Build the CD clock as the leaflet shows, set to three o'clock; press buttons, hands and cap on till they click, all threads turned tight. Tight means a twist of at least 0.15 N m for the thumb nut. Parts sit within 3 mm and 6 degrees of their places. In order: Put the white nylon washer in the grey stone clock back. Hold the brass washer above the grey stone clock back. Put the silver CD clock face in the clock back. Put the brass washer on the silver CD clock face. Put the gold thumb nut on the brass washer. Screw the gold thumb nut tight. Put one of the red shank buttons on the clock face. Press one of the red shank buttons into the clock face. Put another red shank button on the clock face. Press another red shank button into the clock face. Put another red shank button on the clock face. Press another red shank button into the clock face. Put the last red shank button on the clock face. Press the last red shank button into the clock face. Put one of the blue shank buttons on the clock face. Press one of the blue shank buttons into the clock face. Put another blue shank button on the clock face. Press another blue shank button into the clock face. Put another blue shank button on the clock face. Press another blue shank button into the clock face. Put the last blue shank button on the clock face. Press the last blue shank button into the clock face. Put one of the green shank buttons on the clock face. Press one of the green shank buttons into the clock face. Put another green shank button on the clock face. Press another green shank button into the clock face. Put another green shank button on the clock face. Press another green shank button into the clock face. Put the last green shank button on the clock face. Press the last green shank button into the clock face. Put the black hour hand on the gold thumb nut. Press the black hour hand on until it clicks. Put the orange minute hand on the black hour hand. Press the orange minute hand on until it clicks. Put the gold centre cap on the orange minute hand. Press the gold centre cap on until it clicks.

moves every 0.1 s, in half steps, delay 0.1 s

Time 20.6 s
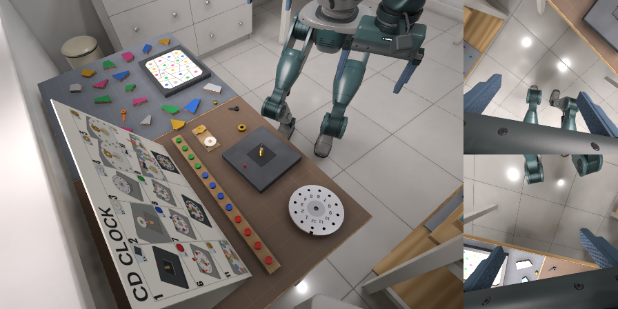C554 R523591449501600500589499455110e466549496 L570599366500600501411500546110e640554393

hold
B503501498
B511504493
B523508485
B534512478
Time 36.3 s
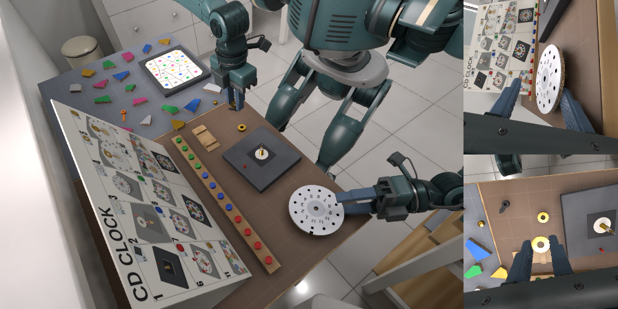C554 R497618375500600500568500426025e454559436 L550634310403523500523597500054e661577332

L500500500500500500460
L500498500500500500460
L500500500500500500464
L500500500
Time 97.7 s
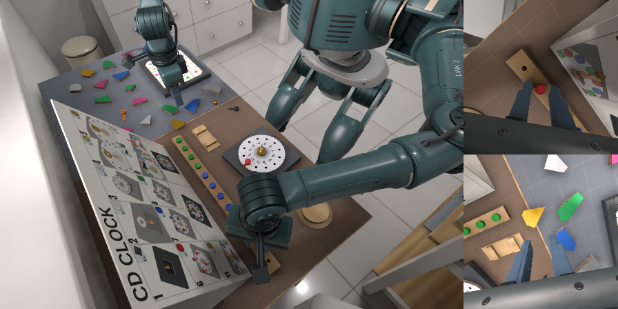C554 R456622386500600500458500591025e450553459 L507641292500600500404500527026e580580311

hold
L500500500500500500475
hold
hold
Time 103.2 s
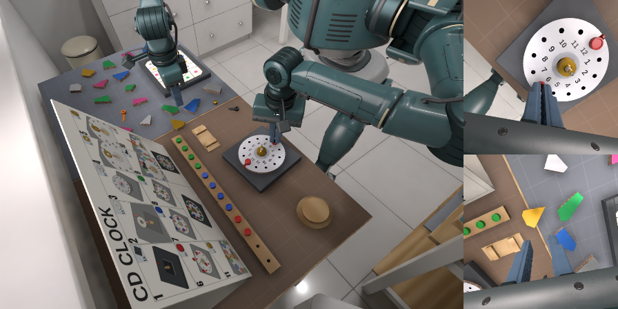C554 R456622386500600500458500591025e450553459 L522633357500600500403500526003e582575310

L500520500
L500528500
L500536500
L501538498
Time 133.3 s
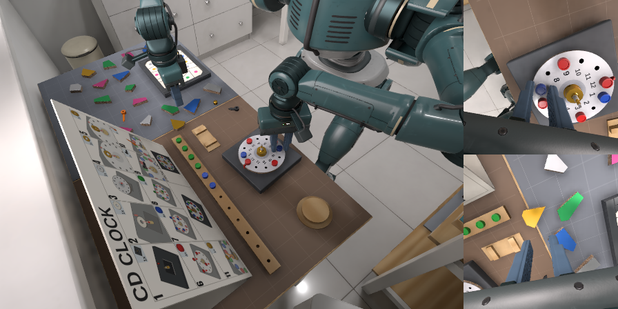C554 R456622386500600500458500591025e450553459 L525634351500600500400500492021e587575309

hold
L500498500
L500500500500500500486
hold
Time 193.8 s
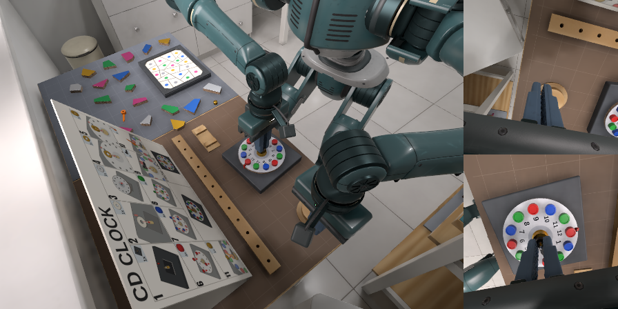C554 R512630348499600499423499436010e472562409 L533622294499600500443500582003e608572307

R494466504503500499516
R466456513500502500500e481470529
R434468529498504499500
R409488542500508500500
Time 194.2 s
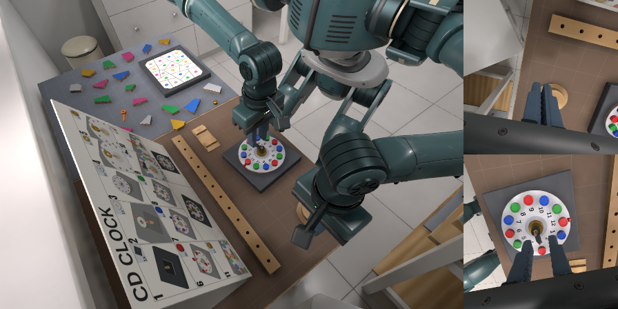C554 R505623351500600500422499437026e468558415 L533623294499600500443500582003e608572307

R395498547500510500500
R389500551500510500500
R389500551502510501500
R389500551502512501500
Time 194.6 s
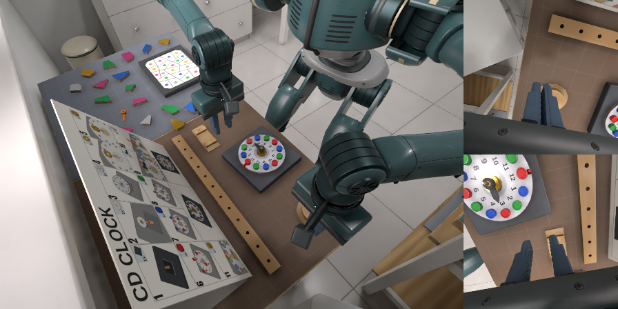C554 R482623362500600500418500443026e456558431 L533623294499600500443500582003e608572307

R389500551500512500500
R389502551500510500500e474504567
R390502549502510501500e480502563
R390498549502510501500e484504559
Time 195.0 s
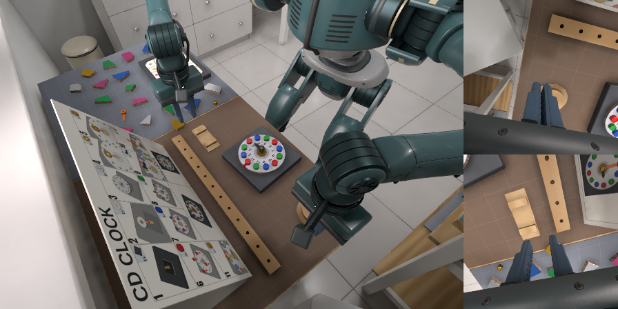C554 R458623373500600500413500450026e450559447 L533623294499600500443500582003e608572307

R389500551500510500500
R389500551500512500500
R389500551502512501500
R389500551501510503500
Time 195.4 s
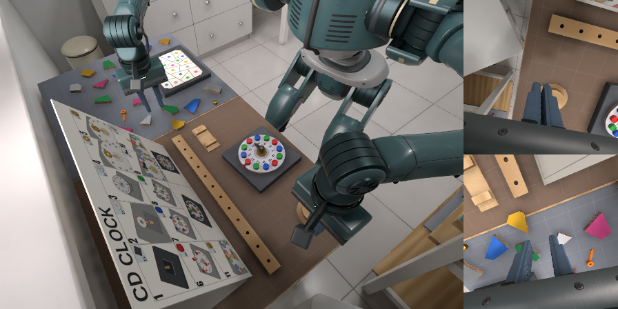C554 R434623384501600500409500458026e448562457 L533623294500600500443500582003e608572307

R390502549501510503500
R390504549500510500500
R401512545500510500500
R425534534500510500500
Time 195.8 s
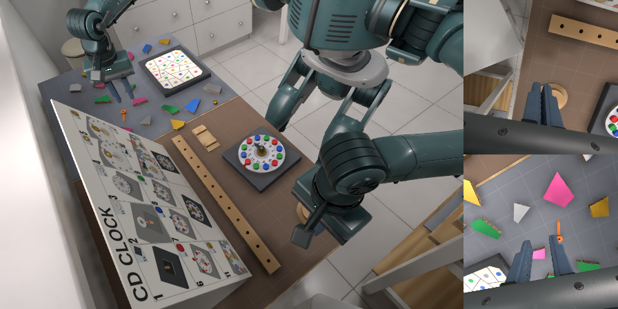C554 R411624395501600500407500464026e447565461 L533623294500600500443500582003e608572307

R453558521501508503500
R476564509501506503500e499522493
R494556504500504500500e499516493
R500532500
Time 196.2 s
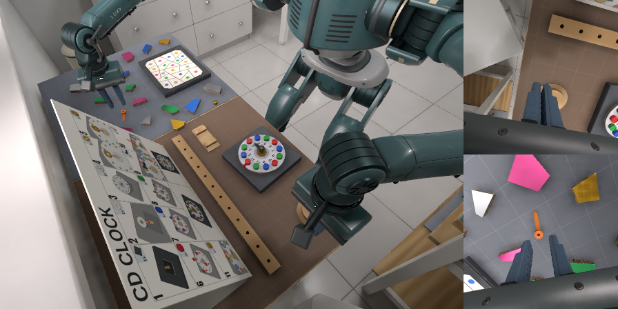C554 R405636398500600500405500469026e446570459 L533623294500600500443500582003e608572307

R501512498
hold
hold
R504510500499508502500
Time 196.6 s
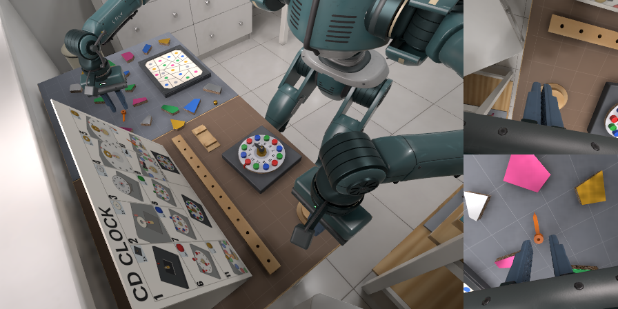C554 R405637397500600500405500469026e446571459 L533623294500600500443500582003e608572307

R506518501499516502500
R504522502500514500500
R500520500
R501512498
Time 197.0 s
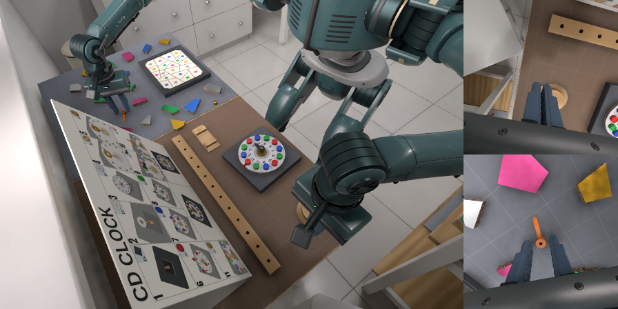C554 R406642398500600500403500477026e446572459 L533623294500600500443500582003e608572307

hold
hold
R500500500500500500475
hold
hold
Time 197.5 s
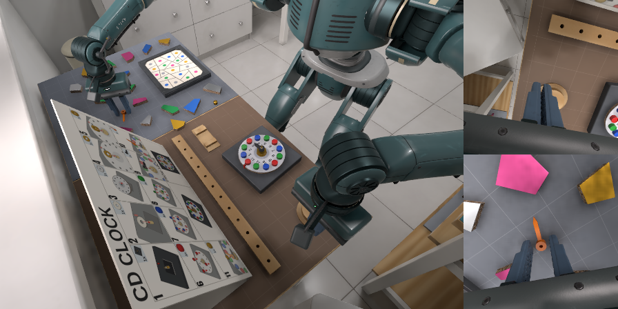C554 R406642397500600500403500477021e446572459 L533623294500600500443500582003e608572307

hold
hold
hold
R500482500
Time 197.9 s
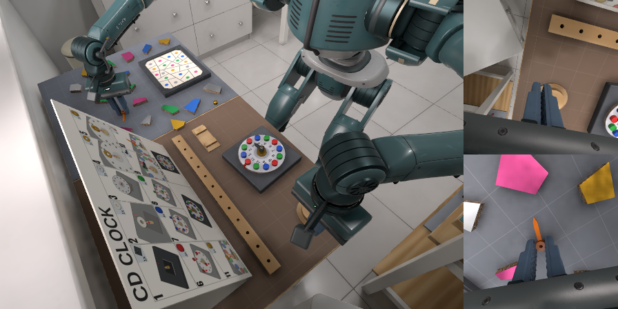C554 R406642397500600500403500477014e446572459 L533623294500600500443500582003e608572307

R500462500
R500434500500506500500
R505420498502514501500
R536428483502522501500
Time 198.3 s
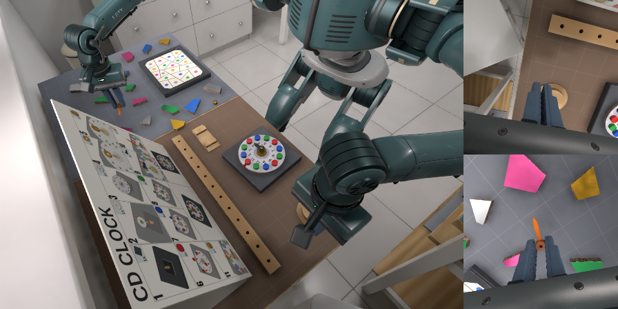C554 R406630397499600500402499482014e447567460 L533623294500600500443500582003e608572307

R572448467500528500500
R597472456500532500500
R606492449500532500500
R612502447498530499500e505480478
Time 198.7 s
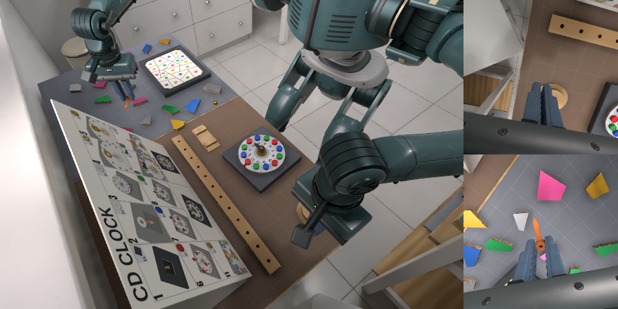C554 R425623389499600500400499504014e447562460 L533623294500600500443500582003e608572307

R612502447498530499500
R611500449498532499500
R612500447500532500500
R611500449500532500500
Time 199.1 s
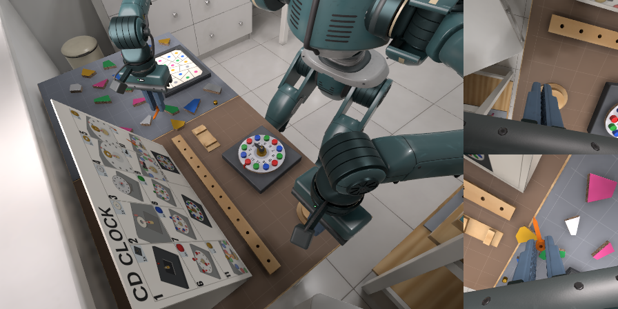C554 R449623377499600500404499526014e449559451 L533623294500600500443500582003e608572307

R612500447498532499500
R611500449498532499500
R611500449498532499500e530482428
R611500449500532500500e538480425
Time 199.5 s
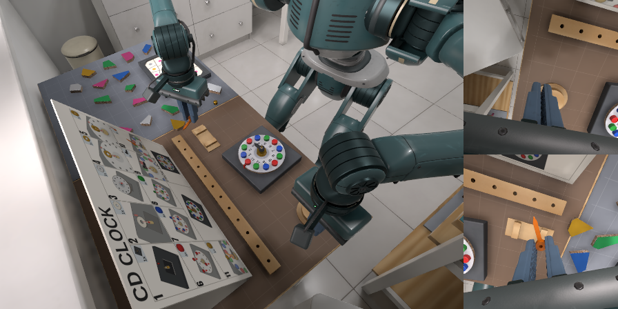C554 R473623366499600500412499548014e454556437 L533623294500600500443500582003e608572307

R611500449500532500500e544486423
R609502448498530499500e547492425
R604500450498530499500e550494428
R594500457498528499500e551494435
